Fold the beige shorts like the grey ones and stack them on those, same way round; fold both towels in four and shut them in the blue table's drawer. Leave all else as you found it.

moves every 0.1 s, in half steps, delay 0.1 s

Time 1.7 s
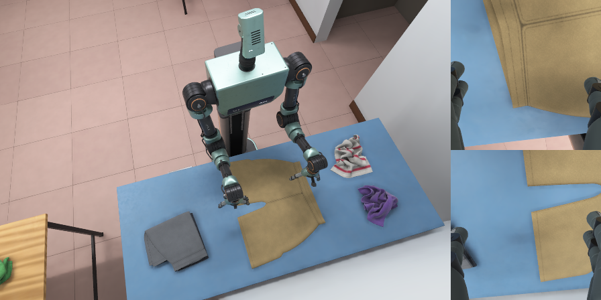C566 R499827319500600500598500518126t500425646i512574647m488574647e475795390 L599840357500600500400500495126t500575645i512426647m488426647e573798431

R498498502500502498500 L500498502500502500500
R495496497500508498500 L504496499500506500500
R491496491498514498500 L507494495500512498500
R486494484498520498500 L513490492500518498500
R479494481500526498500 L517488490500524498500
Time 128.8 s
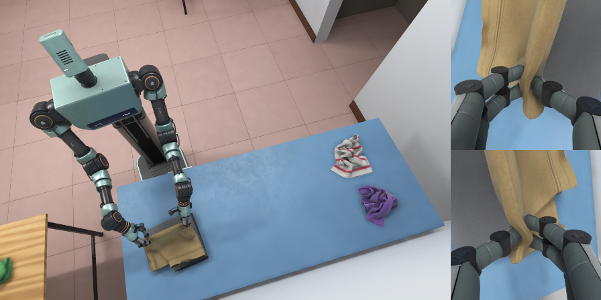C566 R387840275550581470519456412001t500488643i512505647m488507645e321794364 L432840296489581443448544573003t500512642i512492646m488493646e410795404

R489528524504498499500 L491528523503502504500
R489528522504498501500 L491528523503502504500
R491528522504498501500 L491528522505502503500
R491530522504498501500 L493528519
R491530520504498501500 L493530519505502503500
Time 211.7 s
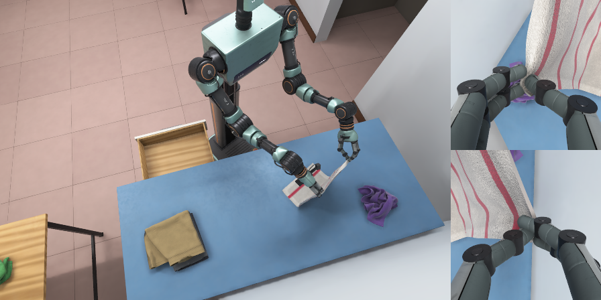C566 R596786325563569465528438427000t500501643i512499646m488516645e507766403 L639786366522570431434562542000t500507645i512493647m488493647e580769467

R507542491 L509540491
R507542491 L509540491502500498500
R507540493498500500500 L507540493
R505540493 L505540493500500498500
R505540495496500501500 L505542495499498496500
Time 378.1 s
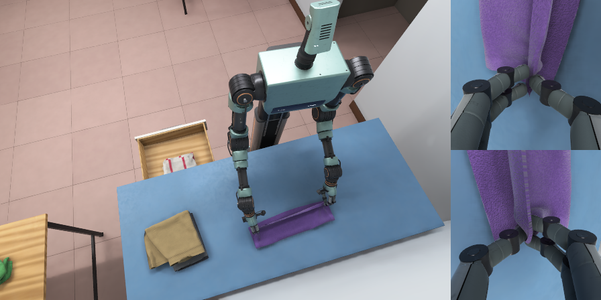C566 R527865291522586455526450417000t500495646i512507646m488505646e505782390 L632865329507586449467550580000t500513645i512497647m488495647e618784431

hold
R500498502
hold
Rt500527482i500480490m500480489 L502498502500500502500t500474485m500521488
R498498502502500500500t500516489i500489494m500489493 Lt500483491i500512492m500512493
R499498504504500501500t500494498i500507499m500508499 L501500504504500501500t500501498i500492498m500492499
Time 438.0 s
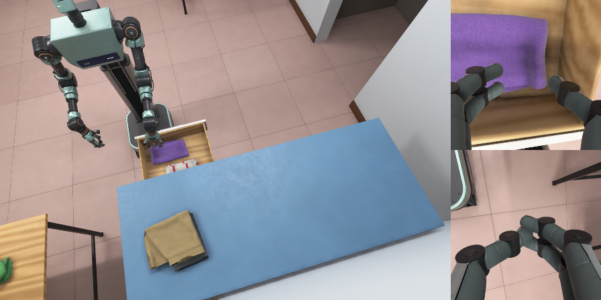C566 R266891438529594483520476405000t500498641i512503645m488502646e226821523 L367875429487597480404482477049t500533646i512467647m488468647e355818515

Rt500496502 L549444562471498482500
L550454566471498480500
L545466570471496482500
Rt500502499i500498499m500497499 L539476575471494482500
Rt500512493i500489494m500489494 L531484576473494482500
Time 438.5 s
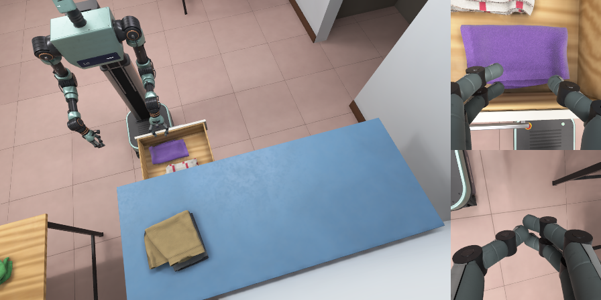C566 R266891438529594483520476405000t500495642i512505647m488504647e226821523 L380862447505589454403493477049t500533646i512467647m488468647e354824549

Rt500521487i500482490m500482490 L525488573475494483500
Rt500516490i500486492m500486492 L518492566480496487500
Rt500508496i500493496m500493496 L512496553484496490500
Rt500501499i500498499m500498499 L506498527491498495500
Rt500495502i500503501m500503501
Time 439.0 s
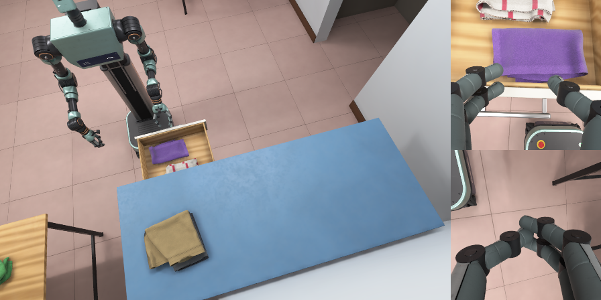C566 R266891438529594482520476405000t500499640i512502645m488501645e226821523 L384860461516579441404500474049t500533646i512467647m488468647e354820570

Rt500494503i500503502m500503502 L500500502
Rt500495502
L500500500t500496500i500504500m500504500
Rt500498501 L509500493504500501500t500495500i500506500m500506500
Rt500508497i500493497m500493497 L518500485511500505500t500495500m500506500
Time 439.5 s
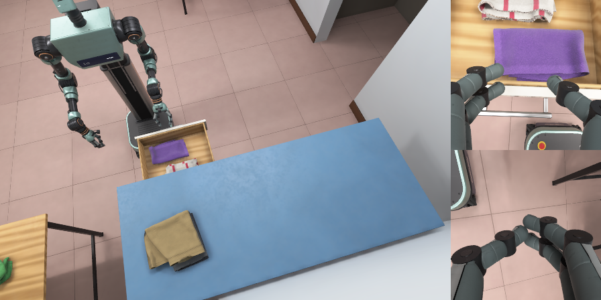C566 R266891438529594482520476405000t500493642i512505647m488505647e226821523 L384861461516579441404500474045t500531646i512469647m488470647e354820572

Rt500518491i500485492m500485492 L531502475517502508500t500495500i500506500m500505500
Rt500523486i500481489m500481488 L540506468523502509500t500493498i500506498m500506498
Rt500516491i500487493m500486492 L547512463528502510500t500498500i500503500m500502500
Rt500507496i500493496m500493496 L549516459530502512500
Rt500501499i500498499m500498499 L549518459530502512500t500501501
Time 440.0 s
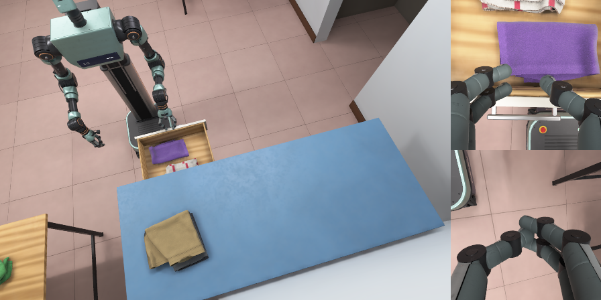C566 R266891438529594482520476405000t500500640i512501645m488501645e226821523 L395864452508591459403497475032t500525645i512476647m488476647e372823553

Rt500495502i500503501m500503501 L550522456532502512500
Rt500494503i500503502m500503502 L548530457532502512500
Rt500495502 L547538459530500512500
L545546461528500512500
Ri500501500 L541550464526500510500
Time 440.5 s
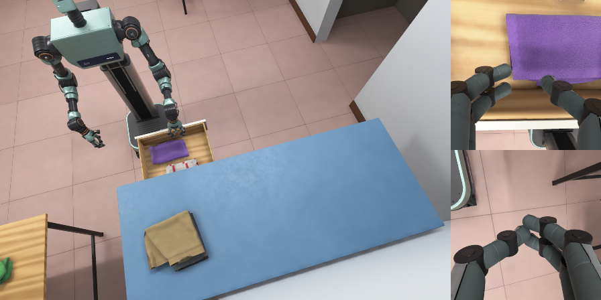C566 R266891438529594482520476405000t500495642i512505647m488504647e226821523 L406872443497598483404493474032t500525646i512476647m488476647e382819531

Rt500502499i500497498m500497499 L532544471521500507500
Rt500513494i500489494m500489494 L523536480517500506500
Rt500522487i500482490m500482489 L511520492
Rt500517490i500486492m500486492 L504506497
Rt500508495i500492496m500492496
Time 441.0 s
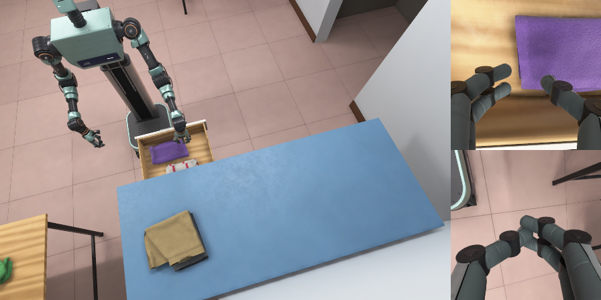C566 R266891438529594483520476405000t500500640i512502645m488501645e226821523 L413881437491600498404491473032t500525646i512476647m488476647e387810511

Rt500501499i500498499m500497499
Rt500495502i500503501m500502501 L500500502
R500508500t500495502i500503501m500503501e502510498 L500508502e499508496
R500524500m500502501e502526498 L500522502e499522496
R500538502e502538498 L498538502e499536496
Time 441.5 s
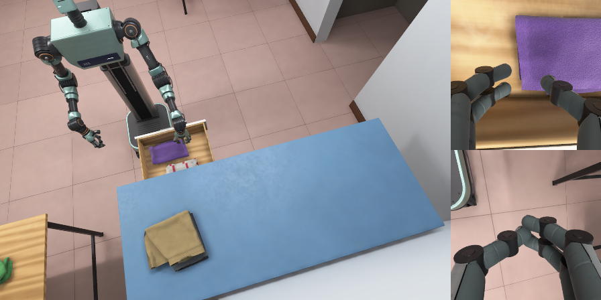C566 R266894438529594483520476405000t500496641i512504646m488504646e226823523 L413883437492600497404491473032t500525646i512476647m488476647e387812511

R500548502i500501501e504544497 L498548502e499540494
R500550502e504544497 L500548502e499540494
R500544500e502544498 L500542500500500500500e501540494
R500538500t500502500i500497499m500497499e500542498 L500538500e501540496
R498532500t500512494i500489495m500489495e498542500 L498532502e500542500
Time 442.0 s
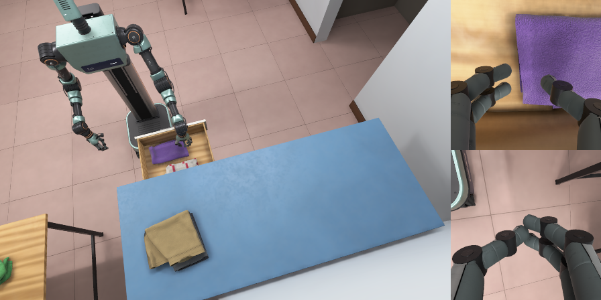C566 R266906438529594483520476405000t500495642i512505646m488504647e226834523 L413895437491600498404491474032t500525646i512476647m488476647e386823510

R498518502t500519488i500483490m500483490e496532501 L500518502e500534502
Rt500512493i500489494m500489494 L500504502
Rt500504498i500495498m500496498
Rt500497502i500501501m500502501
Rt500495502i500503501m500503502
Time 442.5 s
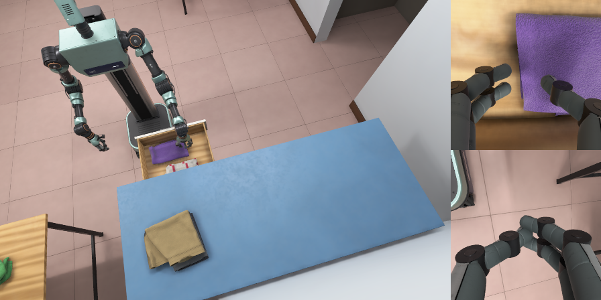C566 R266908438529594482520476405000t500498641i512503646m488502646e226838523 L413898437492600498404491473032t500525646i512476647m488476647e387827511

hold
L500502502
L500506502
L500510500
Rt500505498i500495498m500495497 L500514500
Rt500515492i500487494m500487493 L502518500500502500500
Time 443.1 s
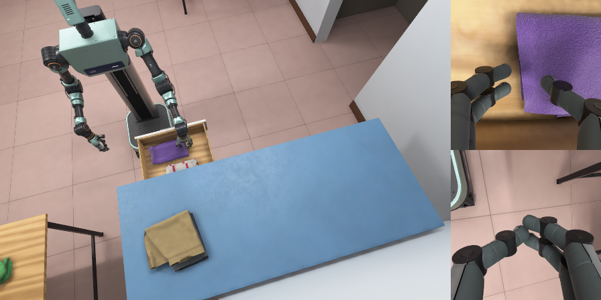C566 R266908438529594482520476405000t500495642i512505646m488504647e226838523 L413900437491600498404491474032t500525646i512476647m488476647e387827510

Rt500521487i500482490m500482489 L502522502
Rt500514492i500488494m500488494 L500520500
Rt500506497i500494497m500494497 L498520502
Rt500499500i500499500m500499500 L500514500
Rt500494503i500504502m500504502 L500512502
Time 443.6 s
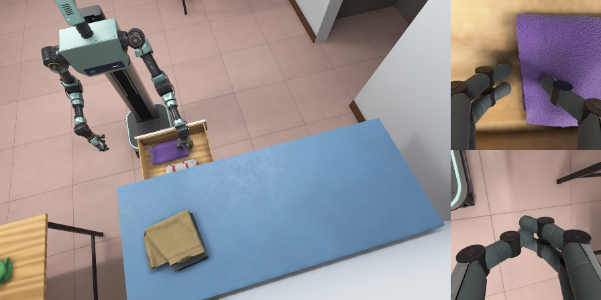C566 R266908438529594482520476405000t500499640i512501645m488501645e226838523 L413905437491600498404491474032t500525646i512476647m488476647e386826508

Rt500495502
L498504502
hold
hold
Rt500506497i500494497m500494497 L496506503t500494500i500506500m500506500
Rt500517491i500486492m500485492
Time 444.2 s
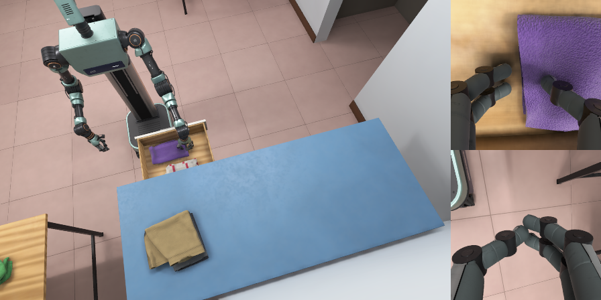C566 R266908438529594482520476405000t500494642i512505647m488505647e226838523 L413906437491600498404491474032t500525646i512476647m488476647e387825507

Rt500522487i500481489m500480489 L494508503i500506500m500506500
Rt500515492i500487493m500486493 Li500506500m500506500
Rt500507497i500493497m500493497 L496506503t500500499i500506500m500506500
Rt500500499i500498499m500498499 L496506503i500506500m500506500
Rt500495502i500503501m500503501 L496506503t500501500i500506499m500506499
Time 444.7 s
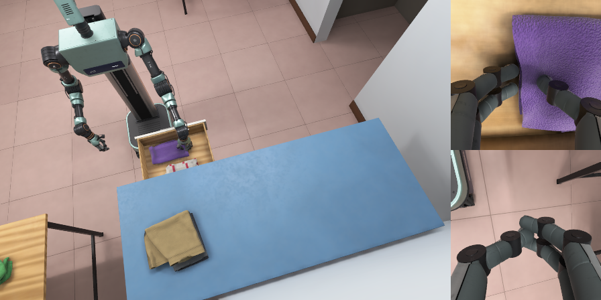C566 R266908438529594482520476405000t500500640i512502645m488501645e226838523 L412906436491600497404491475019t500521645i512485647m488485647e386825507

Rt500494502i500503501m500503501 L494506503t500501501i500506500m500506500
L492506503i500506500m500506500
L492506503t500501501i500506500m500506500
L490506501i500507499m500507499
Rt500499501 Lt500501500i500508499m500507499
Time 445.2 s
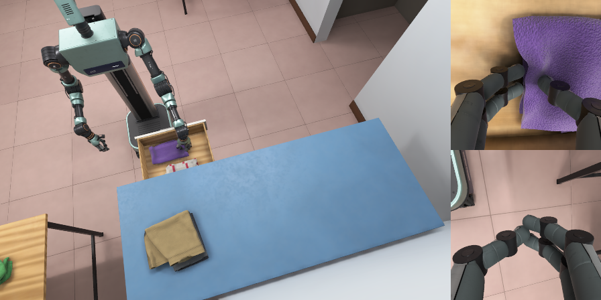C566 R266908438529594482520476405000t500495642i512505646m488504647e226838523 L412906436492600497404491474014t500522645i512491648m488490648e386826507

Rt500509496i500492497m500493497 L490506503i500508499m500508499
Rt500519490i500485492m500484492 L490506503m500508499
Rt500520488i500483491m500483490 Lt500488497i500509495m500509495
Rt500512493i500489494m500489494 L492504503t500478492i500515491m500515491
Rt500504498i500495498m500495498 Lt500472487i500520488m500520488
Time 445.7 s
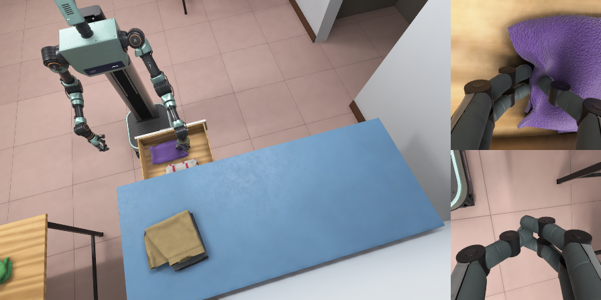C566 R266908438529594482520476405000t500500640i512502645m488501645e226838523 L410906436491600497404491474003t500520645i512500646m488499646e385826507

Rt500498501i500500501m500500501 Lm500518489
Rt500495502i500503502m500503502 Lm500517490
hold
Rt500496501
Rt500497501i500501500
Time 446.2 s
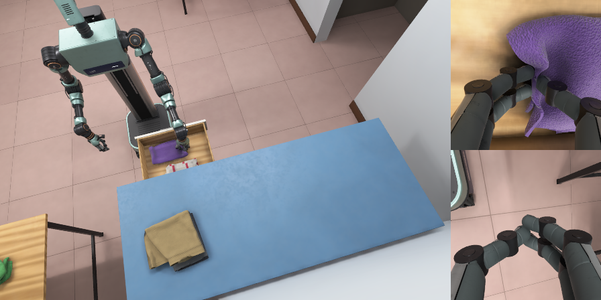C566 R266908438529594482520476405000t500496642i512504647m488503647e226838523 L410906435491600497404491474001t500519644i512501645m488501645e385826507

Rt500498501m500501500
hold
Rt500509496i500492496m500493496
Rt500518489i500484491m500485491
Rt500520487i500483490m500483490
Rt500512493i500490495m500489495 L501498504
Rt500504498i500496498m500496498 L499490504
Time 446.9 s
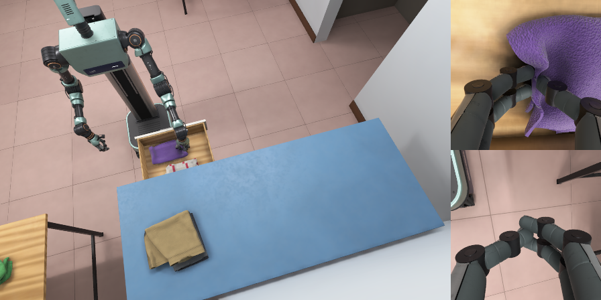C566 R266908438529594482520476405000t500500640i512501644m488501645e226838523 L410906435491600497404491474001t500519644i512501645m488500645e385826507

Rt500498501i500501501m500501501 L499482504
Rt500494503i500503502m500503502 L496472503500500502500
Rt500495502i500503501m500503502 L494466501
Rm500502501 L492466499499500504500
L490468499499500504500
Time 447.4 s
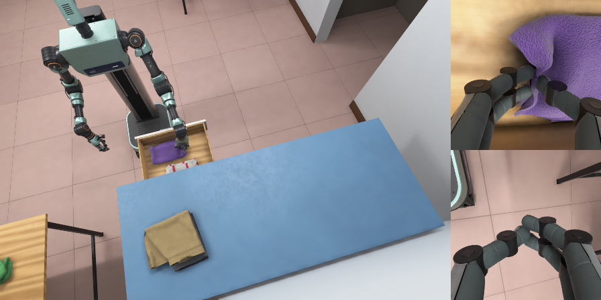C566 R266908438529594482520476405000t500495642i512504646m488504647e226838523 L409901436490599498404490474001t500519644i512501645m488501645e385827509

L490470499499500504500
Rt500509496i500492497m500492496 L490476499499500504500
Rt500519490i500484492m500484491 L492482499
Rt500523487i500481490m500481489 L494490501500500502500
Rt500515492i500487493m500487493
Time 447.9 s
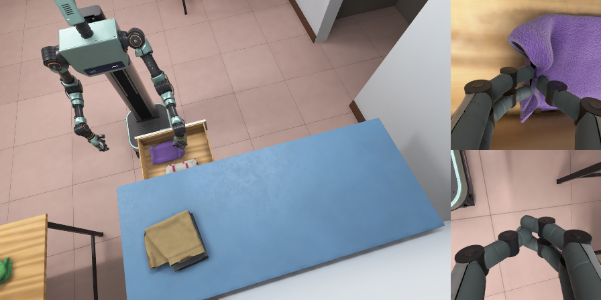C566 R266908438529594482520476405000t500499640i512502645m488501645e226838523 L407895435487599496404486474001t500519644i512501645m488501645e385828511

Rt500507496i500493496m500493496
Rt500500499i500498499m500498499
Rt500494502i500503501m500502501 L500496500
Rt500494502i500503501m500502501 L496488501
Rm500502501 L490478499498500502500
L482468499499500504500
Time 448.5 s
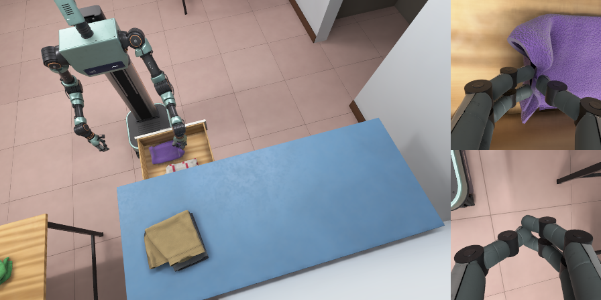C566 R266908438529594482520476405000t500497641i512504646m488503646e226838523 L407894435486599497404486474001t500519644i512501645m488501645e385828510

L479460497499500504500
L473454496499500506500
Rt500504499i500496499m500497499 L471452496499500506500
Rt500514493i500488495m500489495 L469454494499500506500
Rt500522487i500481490m500481490 L467454493499500506500
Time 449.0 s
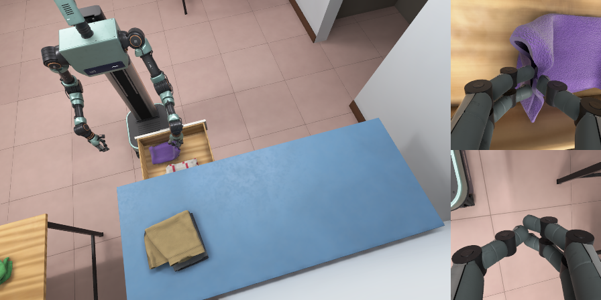C566 R266908438529594482520476405000t500495642i512505646m488504647e226838523 L401884434482598495405482474001t500519644i512501645m488501645e384829511

Rt500516490i500486492m500486492 L465454493499500506500
Rt500507495i500493496m500493496 L465456493499500508500
Rt500500499i500499499m500498499 L463456493497500508500
Rt500494503i500503502m500503502 L463458493497500508500
Ri500503502m500503502 L460460492497500508500
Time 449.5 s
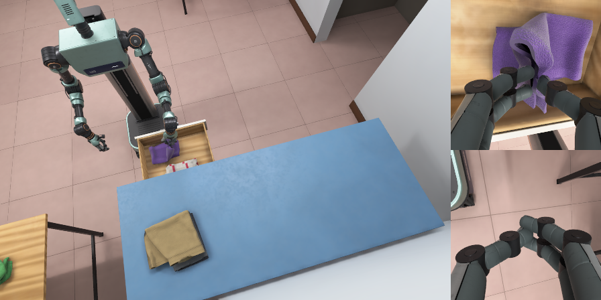C566 R266908438529594483520476405000t500499640i512502645m488501645e226838523 L392873431476597494406476475001t500519644i512501645m488501644e381829510

Rt500496502m500503501 L458460490499500510500
L456462490499500510500
Ri500501500m500501500 L456464490497500508500
L454470492497500508500
Rt500509496i500493496m500492496 L454472490497500508500
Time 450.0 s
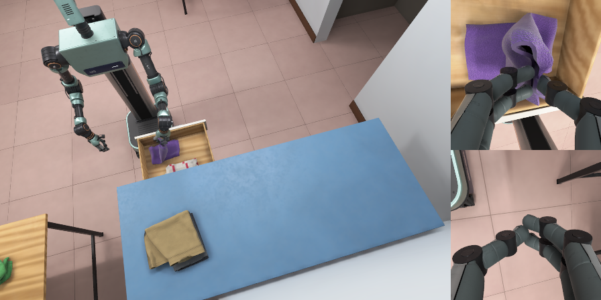C566 R266908438529594483520476405000t500494642i512505647m488505647e226838523 L380863428468595492409467475001t500519644i512501645m488501644e375828506

Rt500519490i500485492m500484492 L452474491497500510500
Rt500522486i500481489m500481489 L452476489497500510500
Rt500515491i500487493m500486493 L450478489497500510500
Rt500507496i500493496m500493496 L450480489497500510500
Rt500500499i500498499m500498499 L450482489497500510500
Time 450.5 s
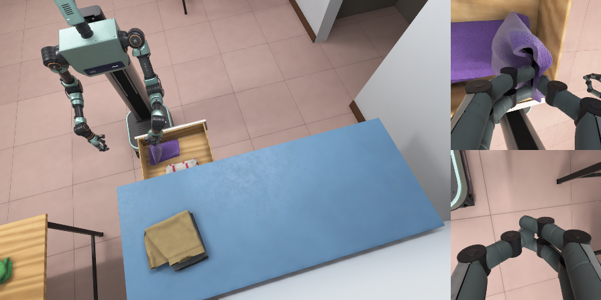C566 R266908438529594483520476405000t500500640i512501645m488501645e226838523 L367857425460591490412459476001t500519644i512501645m488501644e369828503

Rt500494503i500503502m500503502 L454484490497500508500
Ri500503502m500503502 L463488493497500507500
Rt500495502 L473492494499500506500
L486496498
Rt500497501i500501500m500501500
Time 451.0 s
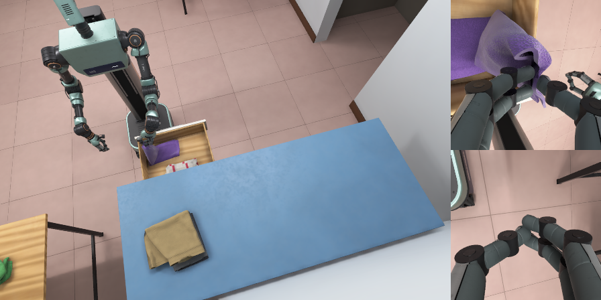C566 R266908438529594482520476405000t500496642i512504646m488504647e226838523 L358854422455589488415454477001t500519644i512501645m488501644e364828502

L500498502498500500500
Rt500509496i500493496m500492496
Rt500519490i500485492m500484491
Rt500523486i500481489m500481488
Rt500515492i500487494m500487493
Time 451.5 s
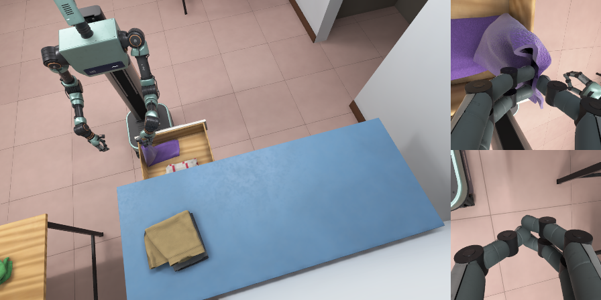C566 R266908438529594482520476405000t500499641i512502645m488501645e226838523 L357854422455588488415453477001t500519644i512501645m488501644e364828502

Rt500506497i500493497m500493497
Rt500499500i500499500m500498500
Rt500494502i500503501m500503501
Ri500503501m500503501
hold
hold
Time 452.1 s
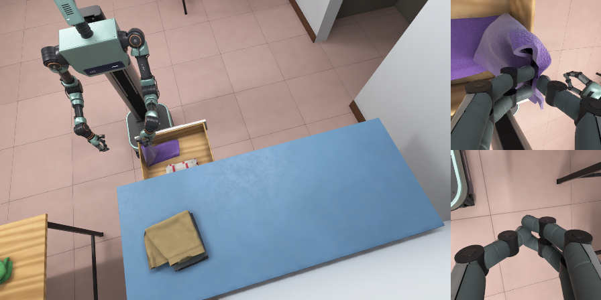C566 R266908438529594482520476405000t500496642i512504646m488504646e226838523 L357854422455588488415453477001t500519644i512501645m488501644e364828502

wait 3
Rm500499500 L498492502
Rt500503499i500496499m500496499 L496488503
Rt500513493i500488494m500488494 L494482501498500502500
Rt500516491i500486493m500486493 L492478501499500504500
Rt500509495i500493496m500492496 L492472501
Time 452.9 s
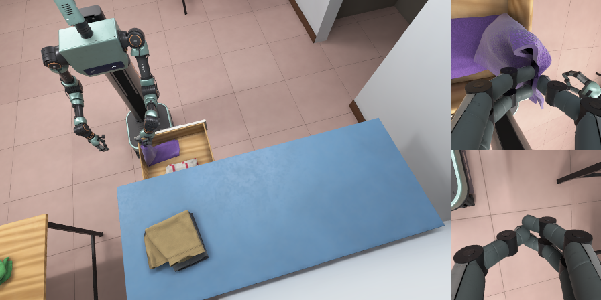C566 R266908438529594483520476405000t500497642i512503646m488503646e226838523 L357852422454588488415452477001t500519644i512501645m488501644e364827502

Rt500501500i500499500m500498500 L492472501501500504500
Rt500496502i500503501m500502501 L492472501499500504500
Rt500496502i500502501m500502501 L494476503499500504500
L494480503
L496486501498500502500
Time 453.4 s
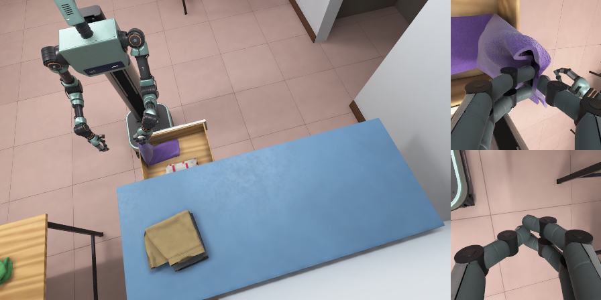C566 R266909438529594483520476405000t500496642i512505646m488504647e226838523 L354845422451586487417449477001t500519644i512501645m488501644e364826500

hold
hold
Rt500499501
Ri500499500m500499500
Rt500500501
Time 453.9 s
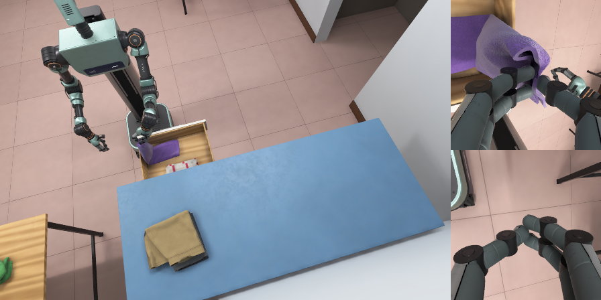C566 R266908438529594483520476405000t500495643i512505646m488504647e226838523 L354844422450586486417449478001t500519644i512501645m488501644e364826500

hold
hold
Rm500499499
Rt500501500i500499499
hold
hold
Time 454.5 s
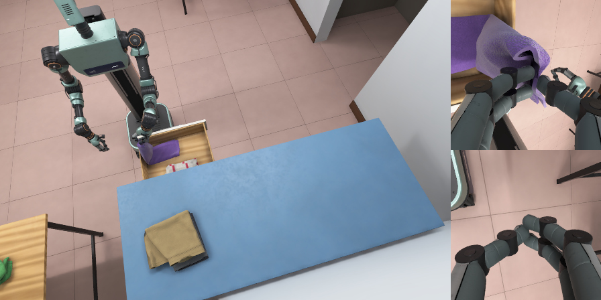C566 R266908438529594483520476405000t500496643i512505646m488504647e226838523 L354844422450586486417449478001t500519644i512501645m488501644e364826500

Ri500498500 L498494500500500502500
L494488501499500504500
Rm500498499 L490484499499500506500
Ri500498499 L486482500497500508500
L484478500497500510500
L484476500497500510500
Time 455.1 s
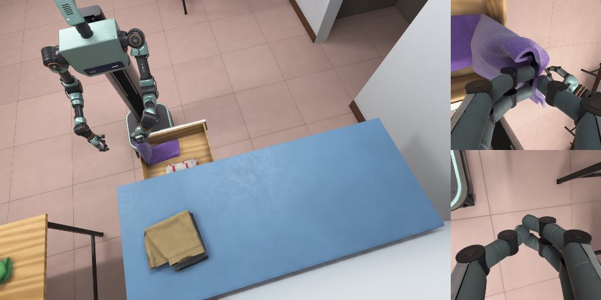C566 R266908438529594483520476405000t500496643i512504647m488504647e226838523 L351841421446583485420444478001t500519644i512501645m488501644e364826499

L486476500497500510500
L486478500497500508500
Rm500498499 L488482500497500508500
L490486501
L496492503
